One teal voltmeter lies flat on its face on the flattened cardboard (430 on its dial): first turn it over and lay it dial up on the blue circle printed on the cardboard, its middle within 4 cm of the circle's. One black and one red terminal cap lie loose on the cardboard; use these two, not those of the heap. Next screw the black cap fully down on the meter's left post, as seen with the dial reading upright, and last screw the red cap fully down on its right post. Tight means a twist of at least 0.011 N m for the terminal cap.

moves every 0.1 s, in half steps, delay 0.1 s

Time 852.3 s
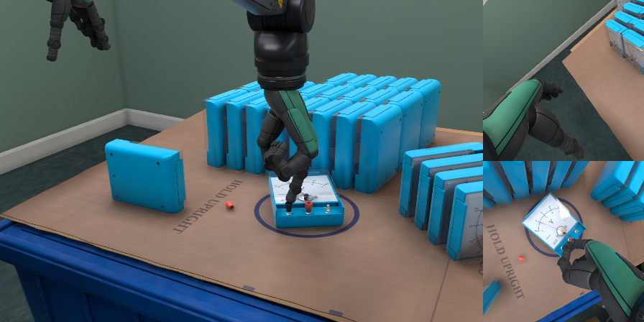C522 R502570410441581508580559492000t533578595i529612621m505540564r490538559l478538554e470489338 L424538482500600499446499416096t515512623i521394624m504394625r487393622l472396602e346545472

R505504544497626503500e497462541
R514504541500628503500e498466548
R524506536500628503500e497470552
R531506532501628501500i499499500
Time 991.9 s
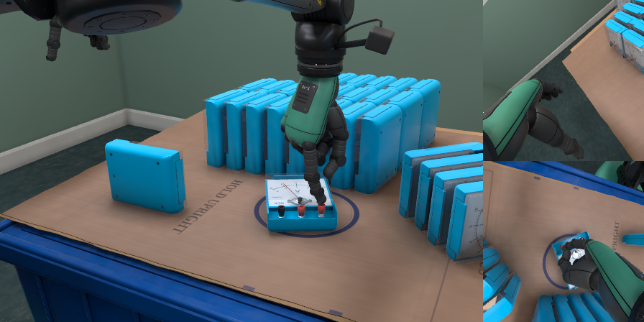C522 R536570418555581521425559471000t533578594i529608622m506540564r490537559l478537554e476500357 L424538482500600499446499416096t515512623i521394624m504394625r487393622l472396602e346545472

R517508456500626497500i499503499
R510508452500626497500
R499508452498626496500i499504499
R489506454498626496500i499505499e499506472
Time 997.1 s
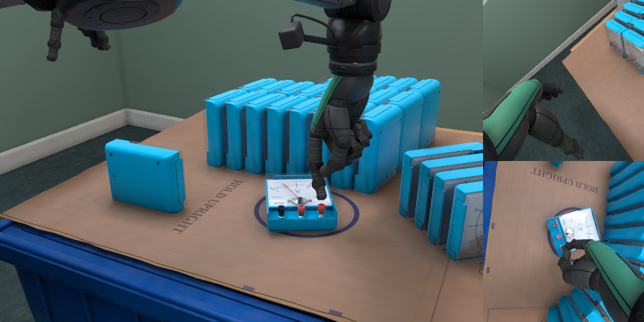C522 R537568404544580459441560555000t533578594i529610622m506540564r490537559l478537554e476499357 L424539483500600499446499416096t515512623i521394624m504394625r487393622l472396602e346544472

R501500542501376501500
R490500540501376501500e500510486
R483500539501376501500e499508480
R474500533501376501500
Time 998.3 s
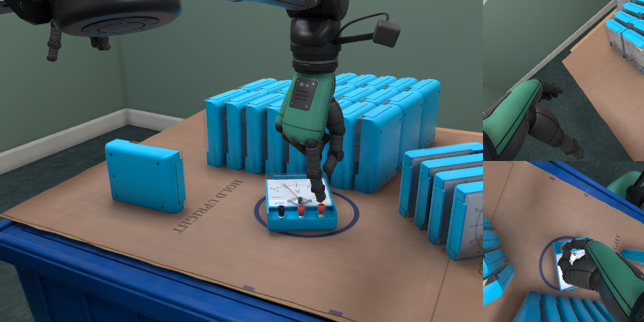C522 R532570421542580542443560443000t533578594i529610622m506540564r490537559l478537554e476500353 L424538483500600499446499416096t515512623i521394624m504394625r487393622l472396602e346544472

R528508479500594500500
R532508469500618500500
R527508463499624499500i500502499
R517508456500626497500i500503499
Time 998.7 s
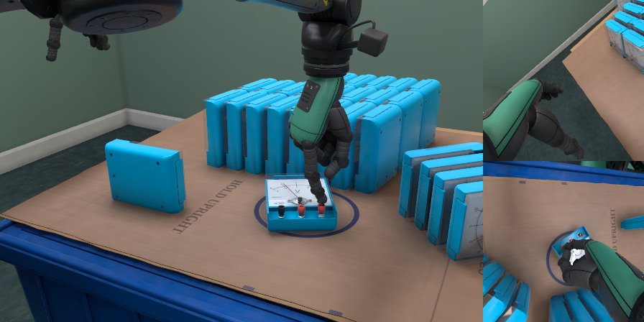C522 R537570416559580509420559488000t533578594i529608622m506540564r490537559l478537554e476500358 L424539483500600499446499416096t515512623i521394624m504394625r487393622l472396602e346545472

R509508453500626497500i500503498
R499506452500626497500i499504498
R489506454497626497500
R479506458497626497500i499503499
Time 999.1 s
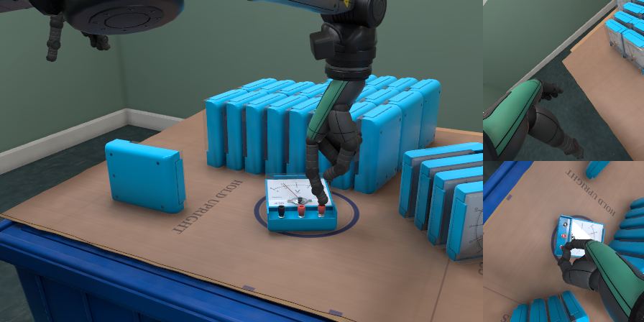C522 R537570405543581460440559554000t533578594i529608621m506540564r490537559l478537554e476500357 L424539483500600499446499416096t515512623i521394624m504394625r487393622l472396602e346545472

R469506463497626497500
R462506470497626497500i500503499
R460506478497626497500e494504448
R456506488496626499500
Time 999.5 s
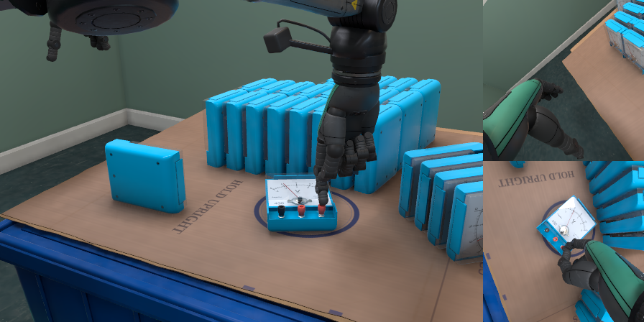C522 R528570397490581442512559580000t533578594i528608621m506540564r490537559l478537554e475499348 L424539483500600499446499416096t515512623i521394624m504394625r487393622l472396602e346545472

R455506498496626499500i500504499
R455506510494626500500
R458506518496626502500i500504499
R464506526496626502500i500505499
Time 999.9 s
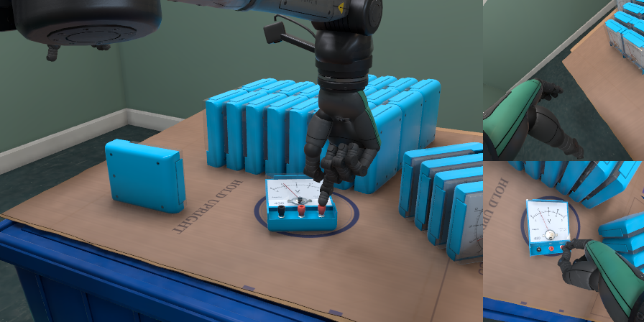C522 R517570400449581471569559542000t533578594i528609622m506540564r490537559l478537554e474500339 L424538482500600499446499416096t515512623i521394624m504394625r487393622l472396602e346545472

R471506533496624502500i501505498
R481506540497624503500i500506498
R488506544497626503500e503500506
R500508544497626503500e505494518
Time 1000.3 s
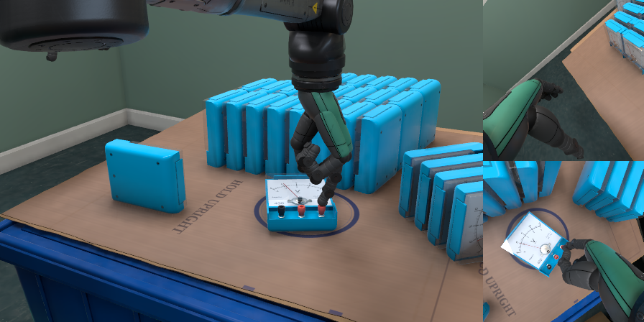C522 R513570410444580521576559475000t533578594i528611621m506540564r490537559l478537554e473501337 L424538482500600499446499416096t515512623i521394624m504394625r487393622l472396602e346544472

R508508544499626504500i501504498
R518508539499626504500i501504498
R528508535500626503500
R536510526500626503500i500502499
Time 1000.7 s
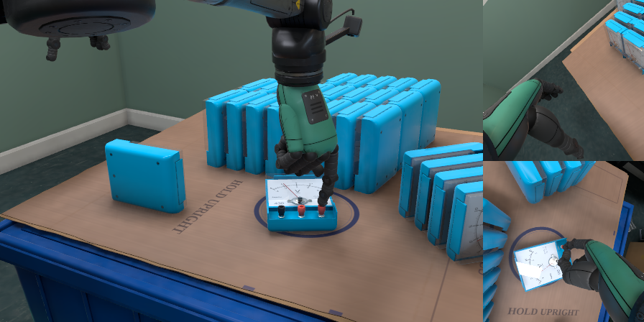C522 R517570419474580554537560429000t533578594i529612621m506540564r490537559l478537554e474497343 L424538482500600499446499416096t515512623i521394624m504394625r487393622l472396602e346544472

R539508517502618504500
R527508509502576504500i500501500
R511508503501532501500
Ri499500500
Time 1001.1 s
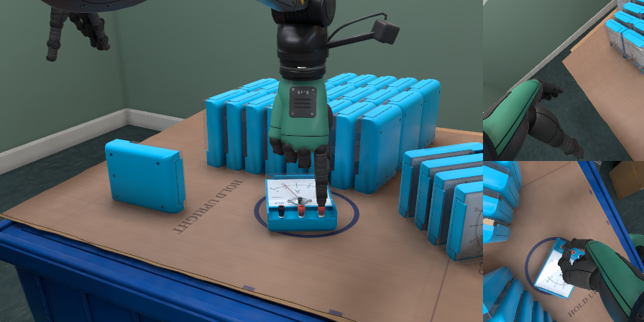C522 R524570423512581558484559421000t533578594i529612621m506540564r490537559l478537554e474494350 L424539483500600499446499416096t515512623i521394624m504394625r487393622l472396602e346544472

Ri499502499
Ri499502499
Ri499501500
R501504499i499500500
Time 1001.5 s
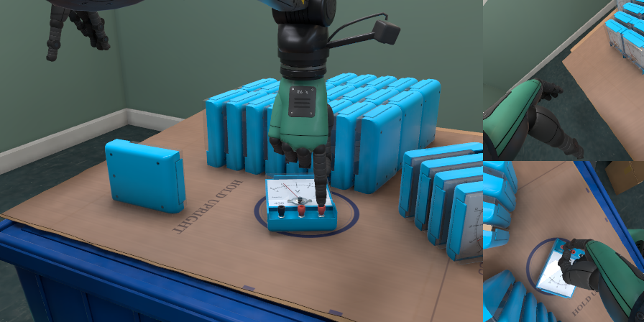C522 R524570423512581558484559421000t533578594i529611621m506540564r490537559l478537554e474494350 L424538483500600499446499416096t515512623i521394624m504394625r487393622l472396602e346544472

R500500497
R500494497
R497486497504492501500
R483484492503452500500i500499500
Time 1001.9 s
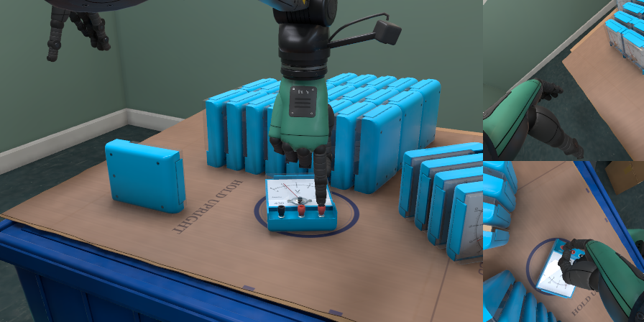C522 R524569422511580559485560421000t533578594i528611621m506540564r490537559l478537554e474494349 L424539483500600499446499416096t515512623i521394624m504394625r487393622l472396602e346544472

R469488487501408501500
R464494477501382501500
R470498471501376501500
R476500464500376500500
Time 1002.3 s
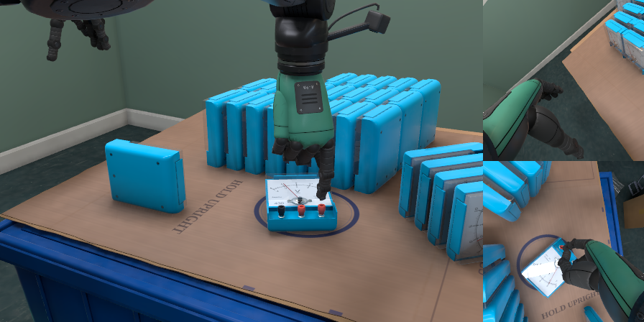C522 R517567419474579555534561428000t533578594i528610621m506540564r490537559l478537554e473497341 L424538483500600499446499416096t515512623i521394624m504394625r487393622l472396602e346544472

R483500459500376500500
R492500456500376500500e498518482
R502500458501376501500e500514492
R512502459501376501500e501508501
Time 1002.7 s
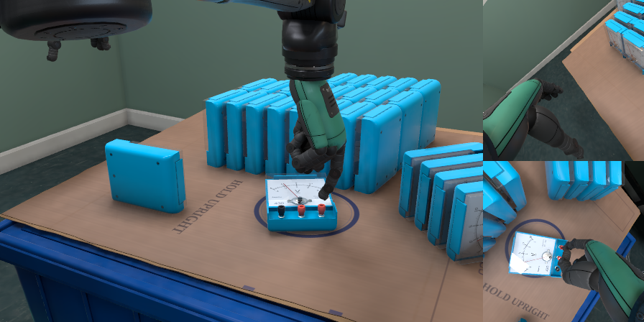C522 R514567409442580515577560481000t533578594i528610621m506540564r490537559l478537554e473500337 L424539483500600499446499416096t515512623i521394624m504394625r487393622l472396602e346545472

R519500463500376500500
R527502468500376500500
R532500475501376501500
R538500483501376501500
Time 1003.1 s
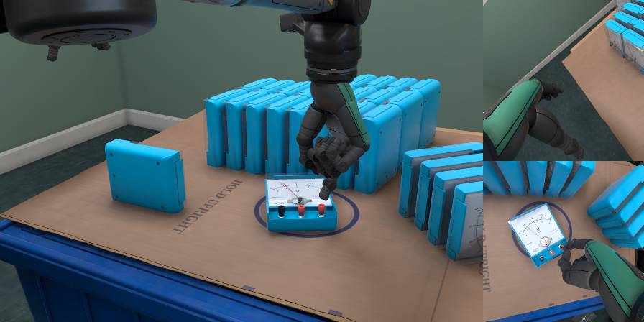C522 R519568400451580465564560547000t533578594i528610621m506540564r490537559l478537554e474499342 L424538482500600499446499416096t515512623i521394624m504394625r487393622l472396602e346544472

R541500492503376500500
R542502502501376499500
R541502509501376499500
R537500519501376501500
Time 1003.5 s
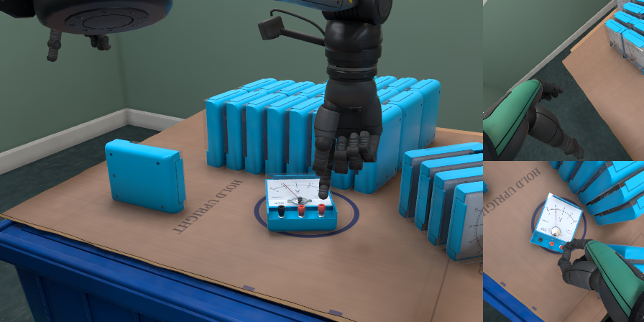C522 R529568398496580440505560580000t533578594i528610621m506540564r490537559l478537554e475498351 L424539483500600499446499416096t515512623i521394624m504394625r487393622l472396602e346544472

R533500526501376501500
R526500533503374500500
R519500538503374500500
R509500539500376500500
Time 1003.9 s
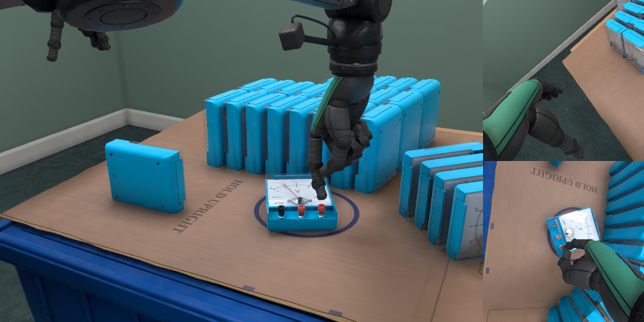C522 R537568405544580459441560555000t533578594i528610621m506540564r490537559l478537554e476499356 L424539483500600499446499416096t515512623i521394624m504394625r487393622l472396602e346544472

R501500542500376500500
R490500543501376501500
R483500539501376501500
R474500533501378501500
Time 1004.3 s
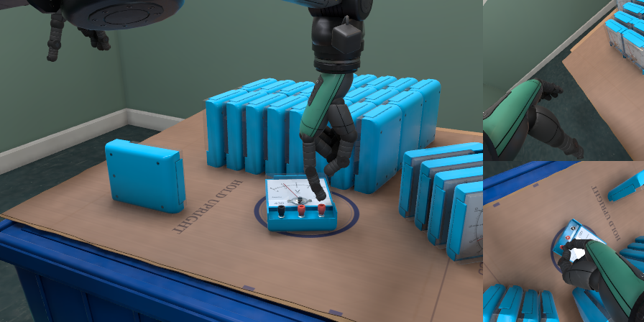C522 R537568415559580508421560490000t533578594i528610621m506540564r490537559l478537554e476499356 L424539483500600499446499416096t515512623i521394624m504394625r487393622l472396602e346544472

R470500526501386501500
R479500516501426501500
R492500506500470500500
R499498501500494500500
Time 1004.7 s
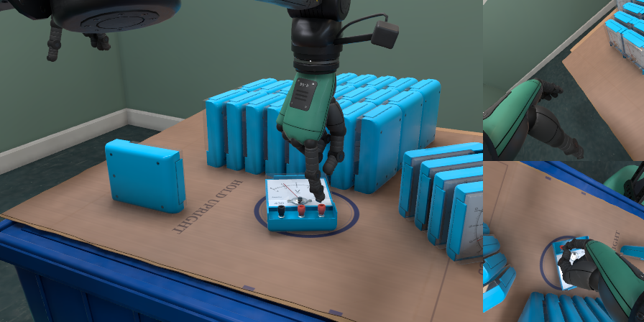C522 R532569421542580543443560444000t533578594i528610621m506540564r490537559l478537554e475499352 L424539483500600499446499416096t515512623i521394624m504394625r487393622l472396602e346544472

hold
hold
R500510500
R503518500500508500500e502512504
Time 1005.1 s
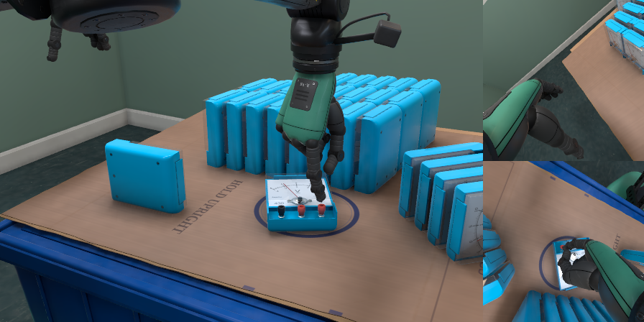C522 R532569421542580543444560443000t533578594i528610621m506540564r490537559l478537554e475499352 L424539483500600499446499416096t515512623i521394624m504394625r487393622l472396602e346544472

R515516493499550499500
R528508479499594499500
R532508469500618497500
R527508463500624497500
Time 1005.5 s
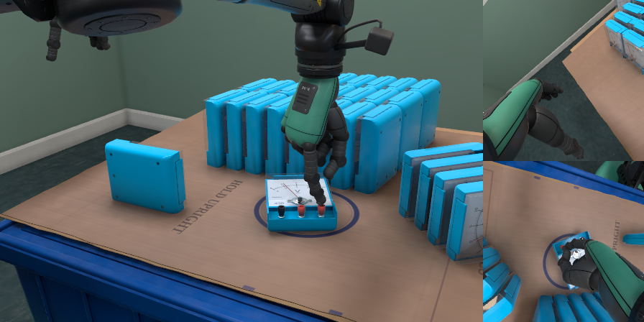C522 R536570418556580521425560471000t533578594i529608622m506540564r490537559l478537554e476500357 L424538482500600499446499416096t515512623i521394624m504394625r487393622l472396602e346544472

R517508456500626497500i500502500
R509508453500626497500
R500506450500626497500i500504499
R490506452498626496500
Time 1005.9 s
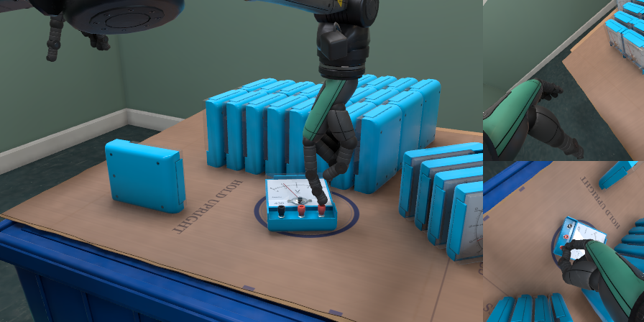C522 R538570408551581470430559539000t533578594i529607623m506540564r490537559l478537554e476500358 L424539483500600499446499416096t515512623i521394624m504394625r487393622l472396602e346544472

R479506455498626496500
R471508461497626497500i501505498
R464508468497626497500
R458508477496624499500i501505498
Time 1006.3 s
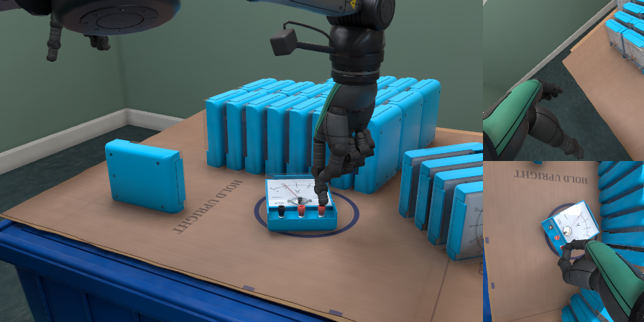C522 R532570399510581442486559580000t533578594i528608622m506540564r490537559l478537554e475499351 L424538482500600499446499416096t515512623i521394624m504394625r487393622l472396602e346544472

R454508490496624499500i501505498
R452508498496626499500e493508452
R455508510494626500500i501505498e492514456
R458508518496626502500e491510466
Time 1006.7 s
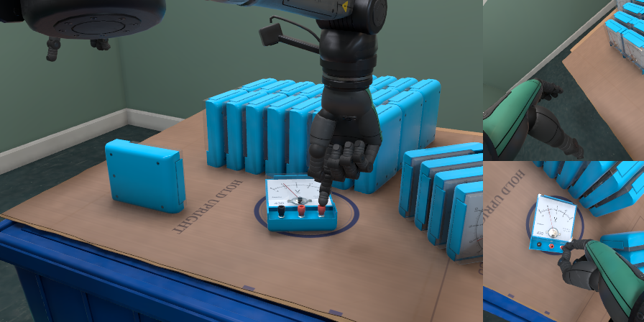C522 R520570399457581460559558556000t533578594i529610621m506540564r490537559l478537554e474500340 L424538482500600499446499416096t515512623i521394624m504394625r487393622l472396602e346544472

R464508526496624502500e495504479
R471508533497624503500i501504498
R480508539497626503500
R488508541497626503500
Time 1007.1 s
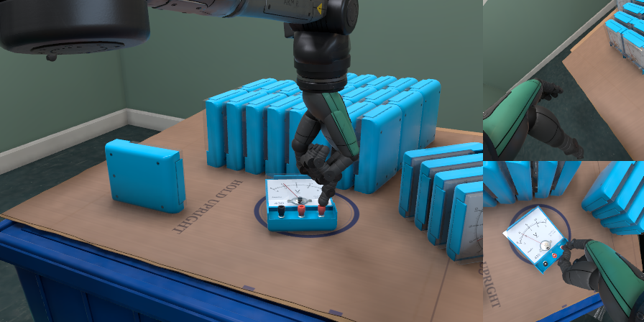C522 R513570407442581508581559491000t533578594i529611621m506540564r490537559l478537554e473501336 L424538482500600499446499416096t515512623i521394624m504394625r487393622l472396602e346544472

R500508544499626504500
R508508544499624504500i500502499
R518508539499624504500
R528508535500626503500i500501500
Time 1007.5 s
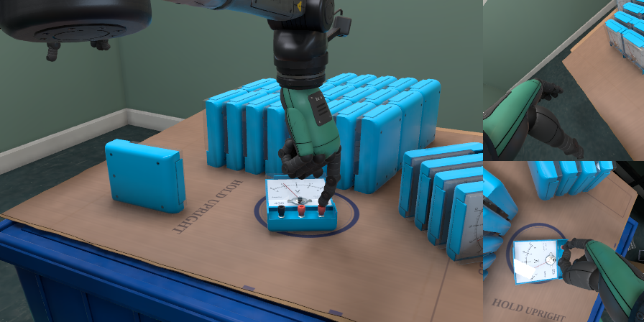C522 R516570418469581550545559433000t533578594i529612620m506540564r490537559l478537554e474497341 L424538482500600499446499416096t515512623i521394624m504394625r487393622l472396602e346544472

R536508526502626504500
R539508517503618503500e505492541
R527508509501576501500i499500500e505500530
R511508503501532501500
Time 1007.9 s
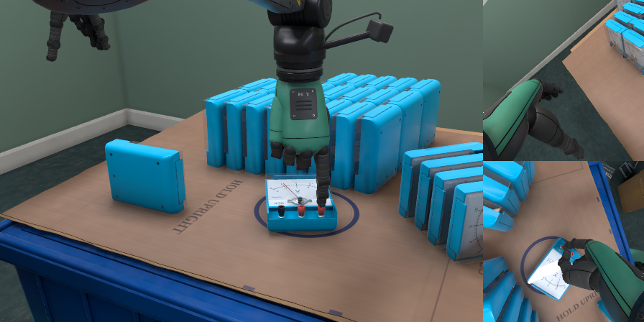C522 R524570423512580558487559421000t533578594i529611621m506540564r490537559l478537554e474494350 L424539483500600499446499416096t515512623i521394624m504394625r487393622l472396602e346545472

R503508500
hold
Ri499500500
R500504500
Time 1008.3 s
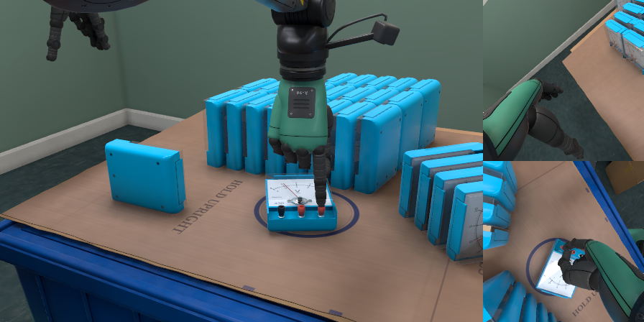C522 R524570423513581558484559421000t533578594i529611621m506540564r490537559l478537554e474494350 L424538482500600499446499416096t515512623i521394624m504394625r487393622l472396602e346544472

R499500499
R500492497
R497486497503492500500
R484484493501452501500
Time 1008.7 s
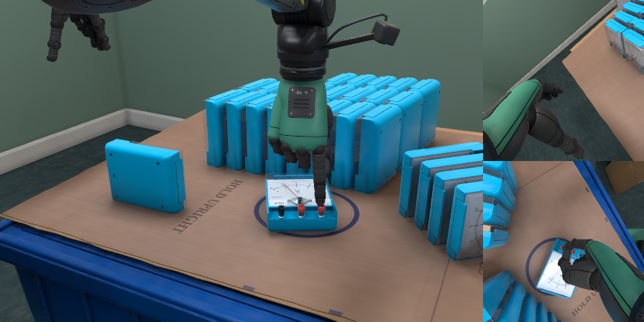C522 R524569422512580559485560421000t533578594i528610621m506540564r490537559l478537554e474494349 L424539483500600499446499416096t515512623i521394624m504394625r487393622l472396602e346544472

R470488485501408501500i501500500
R465494475501382501500
R468498470501376501500i500499500
R475500465500376500500
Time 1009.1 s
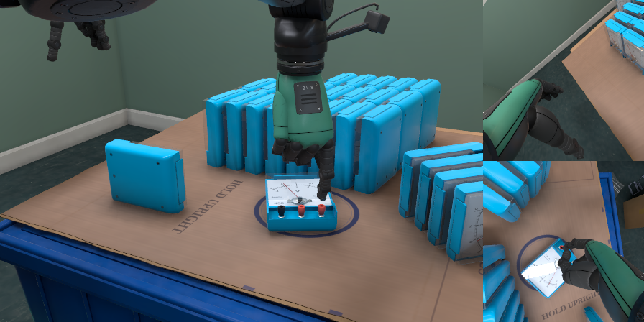C522 R517568419474580554534560428000t533578594i529610621m506540564r490537559l478537554e473497341 L424538482500600499446499416096t515512623i521394624m504394625r487393622l472396602e346544472

R482500461500376500500
R492502456499376501500
R502502458499376501500
R512500459501376501500
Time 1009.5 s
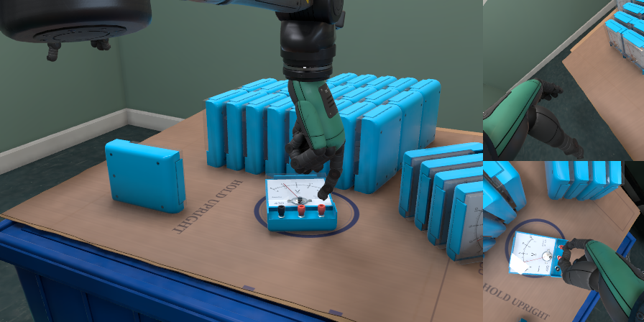C522 R513568409442580515577560480000t533578594i528609621m506540564r490537559l478537554e473499338 L424538483500600499446499416096t515512623i521394624m504394625r487393622l472396602e346544472

R519500463501376501500
R527500468501376501500e506502520
R535500475500376500500
R539502482500376500500
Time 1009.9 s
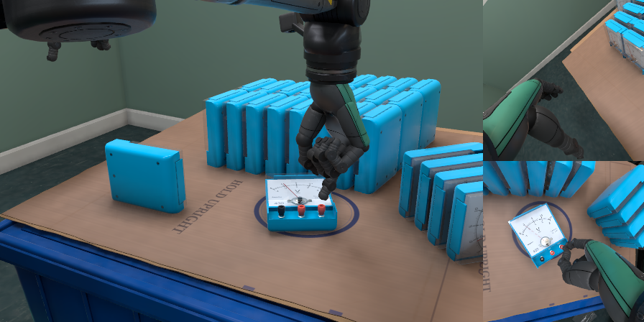C522 R518568400451580465564560547000t533578594i528609621m506540564r490537559l478537554e474499342 L424538483500600499446499416096t515512623i521394624m504394625r487393622l472396602e346544472

R542500490501376499500
R541500500501376501500
R540500510501376501500
R537502519501374501500
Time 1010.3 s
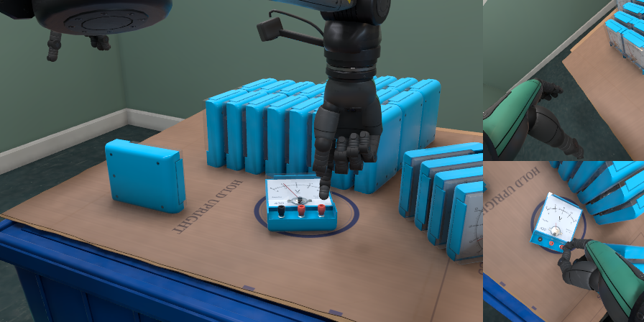C522 R530568398502580440496560580000t533578594i528609621m506540564r490537559l478537554e475498351 L424539483500600499446499416096t515512623i521394624m504394625r487393622l472396602e346544472

R533500526503374500500
R526500533501376499500
R519500538500376500500
R510500542500376500500
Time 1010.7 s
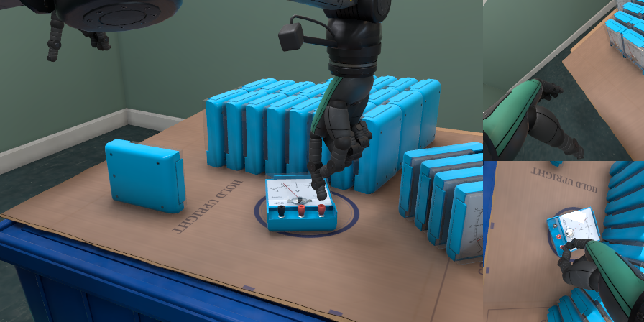C522 R537568404544580459442560555000t533578594i528609621m506540564r490537559l478537554e476499356 L424539483500600499446499416096t515512623i521394624m504394625r487393622l472396602e346544472

R501500542501376501500
R490500540501376501500
R483500539501376501500
R474500533500376500500
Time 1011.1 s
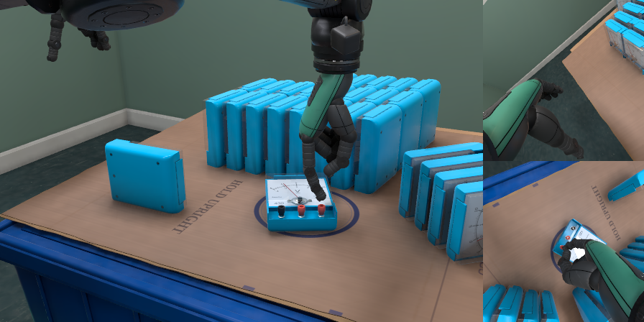C522 R537569415560580508421560490000t533578594i528609621m506540564r490537559l478537554e476499355 L424539483500600499446499416096t515512623i521394624m504394625r487393622l472396602e346544472

R471500528500384500500
R479500516500426500500
hold
R499498501500496500500
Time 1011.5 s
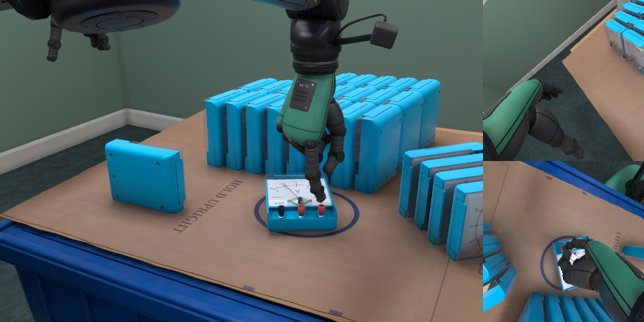C522 R532569421543580543444561444000t533578594i528609621m506540564r490537559l478537554e475499352 L424539483500600499446499416096t515512623i521394624m504394625r487393622l472396602e346544472

hold
R496498499
R482492499
R466486501
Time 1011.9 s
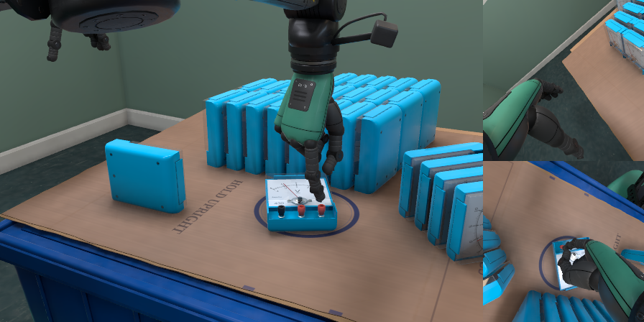C522 R530568421543580543444561444000t533578594i528609621m506540564r490537559l478537554e475499351 L424539483500600499446499416096t515512623i521394624m504394625r487393622l472396602e346544472

R456486500499500501500
R453494500e498506473
R453506500
R458512501501498501500
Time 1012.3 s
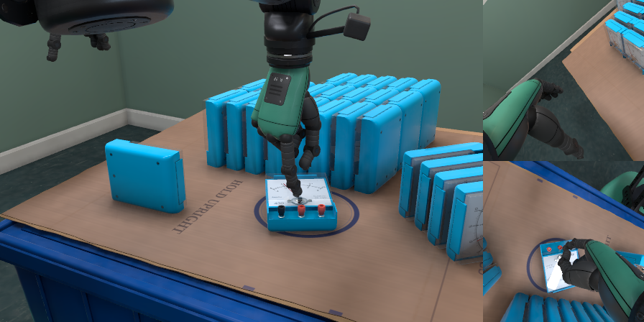C522 R520568421542580542444560443000t533578594i528609621m506540564r490537559l478537554e475500346 L424539483500600499446499416096t515512623i521394624m504394625r487393622l472396602e346545472

R473508502
hold
hold
hold
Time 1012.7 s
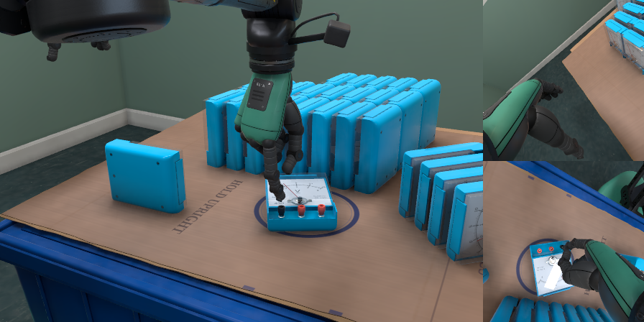C522 R517568421542580543444560443000t533578594i528609621m506540564r490537559l478537554e475500344 L424539483500600499446499416096t515512623i521394624m504394625r487393622l472396602e346544472

hold
R500512500
R501522501499506499500
R508520497499532499500
R517508491499558499500i500499501
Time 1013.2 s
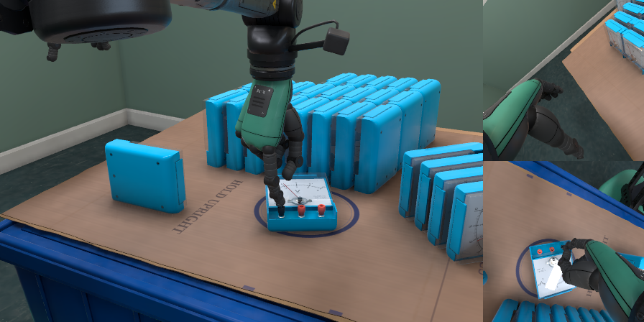C522 R519571421548580536436560451000t533578594i529609621m506540564r490537559l478537554e475500346 L424538482500600499446499416096t515512623i521394624m504394625r487393622l472396602e346544472

R522508485501574499500
R524508481501576499500
R521508475503578497500i499501500
R519508474501578496500i498501500
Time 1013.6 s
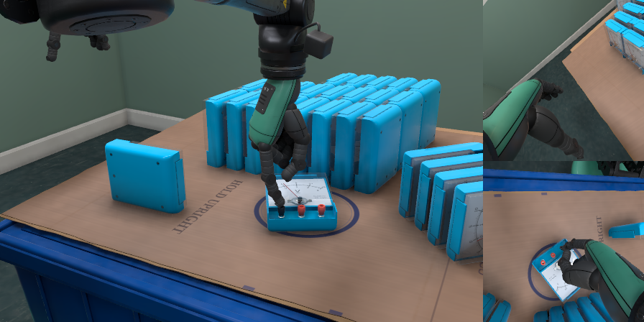C522 R523571415559581506420559490000t533578594i530609622m506540564r490537559l478537554e475499349 L424539483500600499446499416096t515512623i521394624m504394625r487393622l472396602e346545472

R515508473501578496500
R511508471501578496500i498501500
R508508472501578496500i497501500e501508487
R503508470500578494500e500508486
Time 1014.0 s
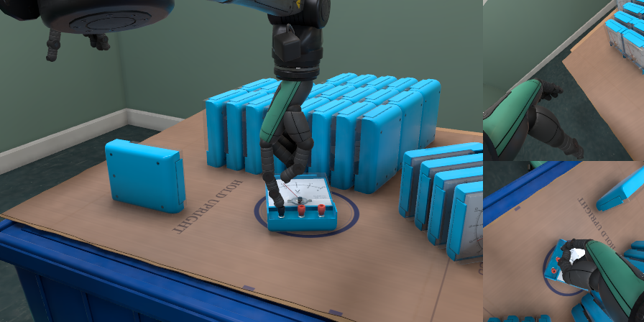C522 R524571409555581479424559527000t533578594i530610622m506540564r490537559l478537554e475499348 L424538482500600499446499416096t515512623i521394624m504394625r487393622l472396602e346545472

R501508470500578494500e500508483
R498508470498578493500i496502499e497506480
R494508472498578493500
R491508475497580494500i495501499
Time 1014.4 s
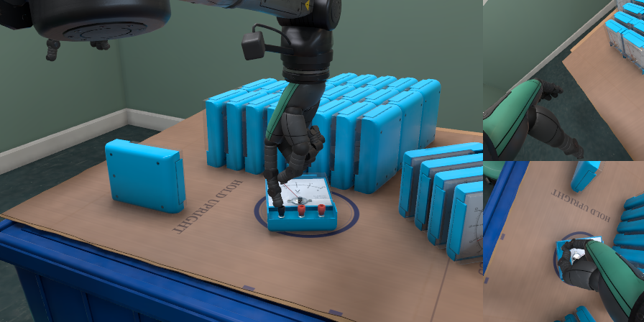C522 R521571403536581453449559562000t533578594i531610621m506540564r490537559l478537554e475500345 L424538482500600499446499416096t515512623i521394624m504394625r487393622l472396602e346545472

R487508476498580496500
R482508478497578494500
R480508481497578494500i496501500
R478508482496580496500
